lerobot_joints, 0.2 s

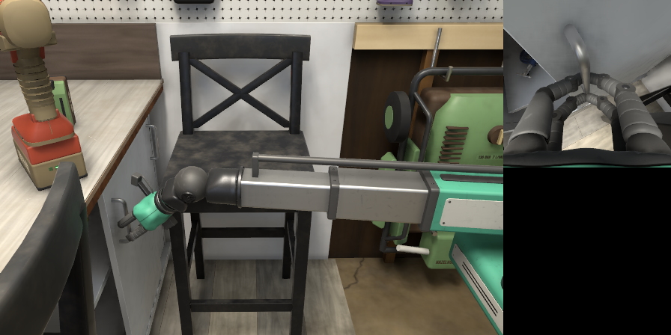R joints -83 154 154 -19 -44 116, 218 950 545, 31 69 -66, 91 -41 -1, 0, tips 19 -7 145, 18 4 144, -18 4 144, -18 -7 145. Torso joints 378. Camera -574 664 1137, 88 0 -48, 0 -100 0
{"j1.pos": -83.3, "j2.pos": 153.6, "j3.pos": 153.6, "j4.pos": -18.8, "j5.pos": -44.3, "j6.pos": 115.9, "grip.pos": 0, "thumb_x.pos": 18.9, "thumb_y.pos": -7.3, "thumb_z.pos": 144.9, "index_x.pos": 18.4, "index_y.pos": 4.0, "index_z.pos": 144.3, "middle_x.pos": -18.4, "middle_y.pos": 4.2, "middle_z.pos": 144.1, "ring_x.pos": -18.4, "ring_y.pos": -6.6, "ring_z.pos": 145.3, "t1.pos": 377.8}

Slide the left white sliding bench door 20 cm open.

{"j1.pos": -83.3, "j2.pos": 153.0, "j3.pos": 153.0, "j4.pos": -19.0, "j5.pos": -44.1, "j6.pos": 116.0, "grip.pos": 18, "thumb_x.pos": 18.9, "thumb_y.pos": -21.3, "thumb_z.pos": 145.9, "index_x.pos": 18.4, "index_y.pos": 21.0, "index_z.pos": 146.3, "middle_x.pos": -18.4, "middle_y.pos": 21.3, "middle_z.pos": 146.1, "ring_x.pos": -18.4, "ring_y.pos": -21.6, "ring_z.pos": 146.2, "t1.pos": 377.7}
